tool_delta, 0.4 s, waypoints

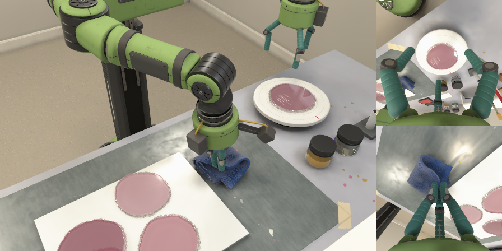R 64 549 482, 12 99 8, 27 5 -96, 7. L 253 469 771, 0 100 0, 84 0 54, 102. Camera 1451, 0 68 74, 100 0 0

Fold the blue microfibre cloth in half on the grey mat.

R501498498500499500499 L500500500
